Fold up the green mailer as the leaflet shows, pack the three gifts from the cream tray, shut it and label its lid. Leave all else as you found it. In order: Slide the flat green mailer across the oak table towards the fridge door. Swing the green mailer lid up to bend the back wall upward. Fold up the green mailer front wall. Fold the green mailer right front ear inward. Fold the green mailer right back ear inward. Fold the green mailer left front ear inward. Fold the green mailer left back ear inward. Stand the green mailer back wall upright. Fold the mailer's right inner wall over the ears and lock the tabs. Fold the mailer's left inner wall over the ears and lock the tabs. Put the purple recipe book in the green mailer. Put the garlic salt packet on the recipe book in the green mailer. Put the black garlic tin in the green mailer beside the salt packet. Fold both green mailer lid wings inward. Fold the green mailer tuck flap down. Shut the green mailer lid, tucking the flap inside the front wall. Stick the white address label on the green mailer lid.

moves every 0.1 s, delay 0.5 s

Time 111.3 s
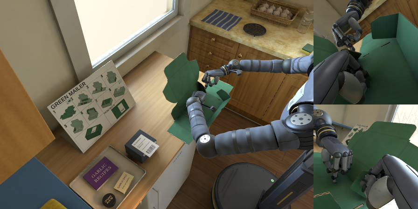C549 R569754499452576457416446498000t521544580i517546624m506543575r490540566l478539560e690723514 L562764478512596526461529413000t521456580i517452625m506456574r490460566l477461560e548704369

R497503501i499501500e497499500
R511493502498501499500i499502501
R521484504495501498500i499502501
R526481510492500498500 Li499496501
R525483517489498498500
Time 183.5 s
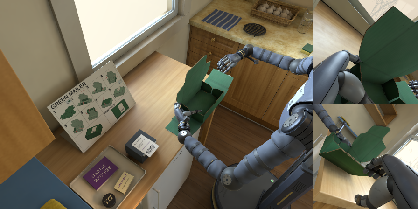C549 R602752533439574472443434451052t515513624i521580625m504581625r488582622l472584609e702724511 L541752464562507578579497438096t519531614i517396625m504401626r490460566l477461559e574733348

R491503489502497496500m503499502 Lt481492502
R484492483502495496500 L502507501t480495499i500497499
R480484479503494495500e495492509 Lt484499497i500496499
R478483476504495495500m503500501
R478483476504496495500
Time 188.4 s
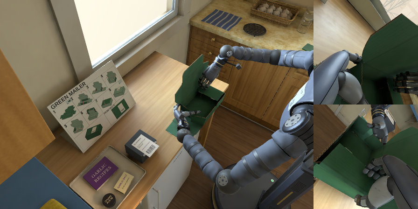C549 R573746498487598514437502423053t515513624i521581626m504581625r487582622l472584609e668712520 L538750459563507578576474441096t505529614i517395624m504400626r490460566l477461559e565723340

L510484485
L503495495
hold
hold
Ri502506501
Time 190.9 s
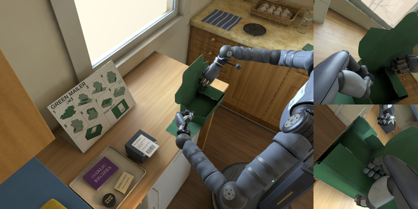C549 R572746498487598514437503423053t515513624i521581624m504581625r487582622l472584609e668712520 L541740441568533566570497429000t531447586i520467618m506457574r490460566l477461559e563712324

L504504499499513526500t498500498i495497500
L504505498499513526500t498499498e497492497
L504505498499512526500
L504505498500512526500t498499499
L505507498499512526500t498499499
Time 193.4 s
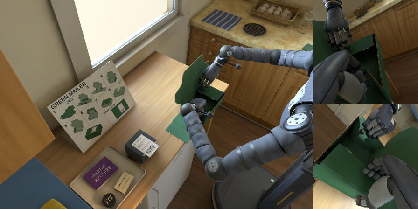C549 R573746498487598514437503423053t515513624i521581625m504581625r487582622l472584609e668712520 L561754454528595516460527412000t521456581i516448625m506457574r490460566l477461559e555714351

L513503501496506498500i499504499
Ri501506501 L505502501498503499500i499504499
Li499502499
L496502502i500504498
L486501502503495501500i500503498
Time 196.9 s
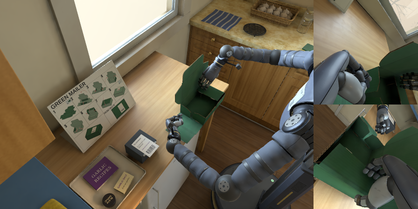C549 R573746498487598514437503423053t515513624i521581625m504581625r487582622l472584609e668712520 L528749442565509576573465441000t521456580i517453624m506457574r490460566l477461559e563716332

Ri501505501 Lt499499515i502488503m500496511
Lt498516519i501489502m499495511
Lt499520520i500488501m499494510
Lt501520517i500487501m499493510
Lt501522514i500485500m500492510
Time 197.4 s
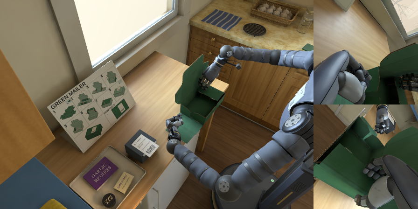C549 R573746498487598514437503423053t515513624i521581625m504581625r487582622l472584609e668712520 L528749442565508575573465441000t521450585i519443627m506460577r490460566l477461559e562716332

Lt502523511i501484499m500491510
Ri502506501 Lt500523508i501486499m499490509
Lt499522506i501487498m500489508
Lt498521503i500488498m500488508
L498502503t498521500i500488497m500487507
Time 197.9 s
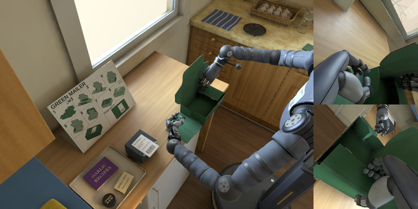C549 R573746498487598514437503423053t515513624i521581625m504581625r487582622l472584609e668712520 L528749442565509575573465441014t521467611i520425629m505450595r490460566l477461559e562716332

L499502510501499501500t498521497i500488497m500486506
Ri503506501 L501503517503499503500t498521495i501488496m500486505
L503504520504499503500t498516495i501489496m500489504
L503504520503498503500t499512495m500492504
L502504520503498503500t499508496i500494498m500495504
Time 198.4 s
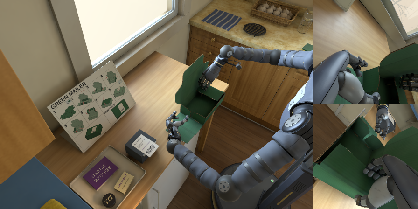C549 R573746498487598514437503423053t515513624i521581625m504581625r487582622l472584609e668712520 L528749442565509575573465441066t520502623i521407628m505434609r490460566l477461559e562716332

L502503518503499503500m500495503
L501503512502500501500m500495503
L499502506501500500500m500495503
Lm500495503
Ri502505501 Lm500495503
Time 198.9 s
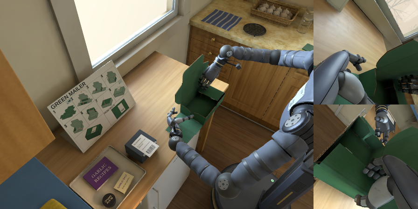C549 R573746498487598514437503423053t515513624i521581625m504581625r487582622l472584609e668712520 L530750450563508577576472441096t518526617i521396625m504416617r490460566l477461559e564722338

Lm500495503
Lm500495502
Lm500495502
Lm500496501
hold
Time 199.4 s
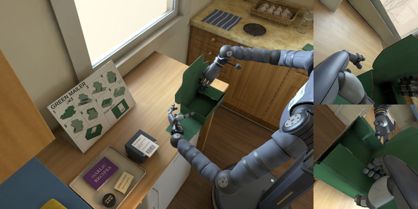C549 R573746498487598514437503423053t515513624i521581625m504581625r487582622l472584609e668712520 L531750454563507578576475441096t518525618i521391623m504408622r490460566l477461559e565723340

hold
hold
hold
hold
hold
hold
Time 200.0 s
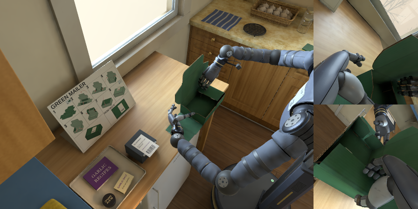C549 R573746498487598514437503423053t515513624i521581625m504581625r487582622l472584609e668712520 L531750454563507578576475441096t518527616i521391623m504400625r490460566l477461559e565723340

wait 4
Ri502505502
hold
hold
hold
Ri502506500
hold
L501503506
L508503511500500500500e500500502
L512502516501500501500
L513502517
Ri501506500 L512503513501500501500
L509503506502500503500
L505504501502499504500
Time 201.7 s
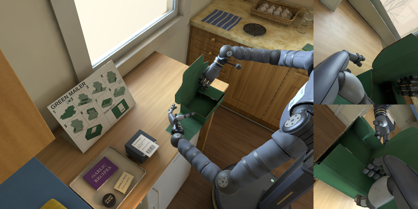C549 R573746498487598514437503423053t515513624i521581626m504581625r487582622l472584609e668712520 L533750456563507578576475440096t517528616i521391623m504400625r490460566l477461559e565724341

Ri502505501 L502504500503500504500
L499505501504500505500
L498507501505500506500
L499507501506500507500
L499508501506500508500t497504497
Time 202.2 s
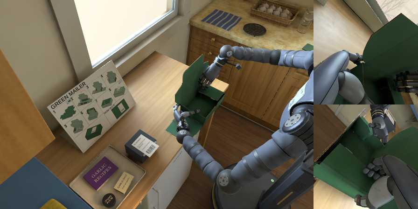C549 R573746498487598514437503423053t515513624i521581625m504581625r487582622l472584609e668712520 L540751460562507578578481440096t517528616i521391623m504400625r490460566l477461559e568727342

L500508501505500507500t492504496
Lt486504496
Ri502504502 Lt481503496
Lt478501498
Lt478500499
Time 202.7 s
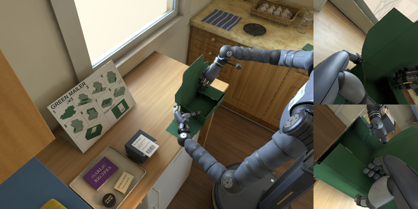C549 R573746498487598514437503423053t515513624i521581625m504581625r487582622l472584609e668712520 L540752460561507579579496439096t526529616i521391623m504400625r490460566l477461559e574732345

Lt478501498
L499508500t480501497
Ri503505501 Lt480500497
Lt480500497
hold
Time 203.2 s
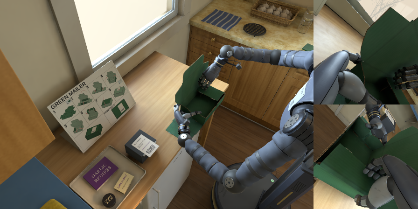C549 R573746498487598514437503423053t515513624i521581626m504581625r487582622l472584609e668712520 L540752460561507579579498439096t524529615i521391623m504400625r490460566l477461559e575733345

Lt482501497
Lt483501498
R502519503501500497500
R502516502495501502500
R502513501490502506500 Lt483500498
R502508501488501508500
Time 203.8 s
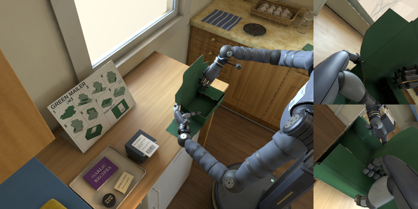C549 R573746498487598514436503423053t515513624i521581626m504581625r487582622l472584609e668712520 L540751460561507579579498439096t521528615i521391623m504400625r490460566l477461559e575733345

R502503501489501509500i502504500
R501497502491501510500 Lt499501500
R502494502492500509500i500499499 Lt508503500
R502497502495500506500i499498499 Lt510503500
R501500501i499497499 Lt508503499
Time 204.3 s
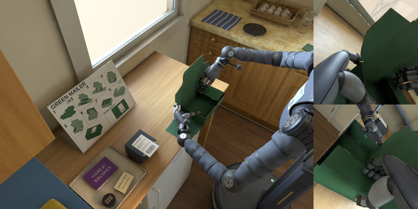C549 R573748498477597501436486425055t515513624i523585626m504581625r487582622l472584609e674716519 L540753460561508579579498439096t510528615i521391623m504400625r490460566l477461559e575733345

Ri498497500 Li501500500
hold
Ri498497500 Li501501500
R500503499501500498500
R498505498503499497500i499497500 Li500499499
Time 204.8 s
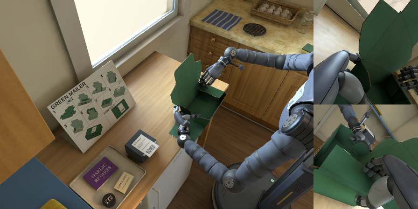C549 R573746498465593489438469428054t515513624i523584625m504581625r487582622l472584609e680719518 L540754460561507579579500439096t515531614i521391623m504400625r490460566l477461559e576734345

R497507497505499496500 Li500492497
R497508497506499495500i500496500 Li500492497
R498509498507498493500
R498512500508498491500i500495500 Li499500500
R498511501507499492500i501494500 Li500503501
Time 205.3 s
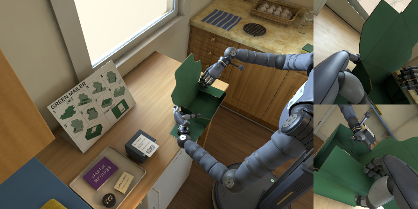C549 R573746497467594491438471427054t515513624i521583625m504581625r487582622l472584609e679718518 L540753460561507579579500439096t516532614i522395624m504400625r490460566l477461559e576734346

Ri501494500
Ri501493500
hold
hold
Ri501493501 L499500501499499498500
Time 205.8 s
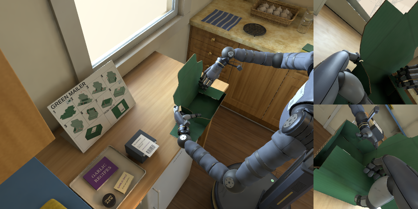C549 R572747496476597499438484423054t515513624i520583625m504581625r487582622l472584609e673716519 L541753460561507579579500439096t516532614i521390622m504400625r490460566l477461559e576734346

L500496501493497490500
L500492499488494483500e475473475
Ri501492500 L495492492488494483500e472468473
L490496485491496488500
L485498478495498493500
Ri501492500 L483498473
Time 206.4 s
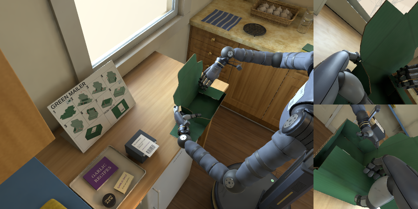C549 R572747496476597499438484423053t515513624i521582625m504581625r487582622l472584609e673716519 L541753460560507580580497440096t516532614i522391623m504400625r490460566l477461559e575732343

Ri501492500 L493491470499500499500
L506482471499500498500
Ri501491500 L519474474498500498500
L525473479498501498500
L518482488499501498500
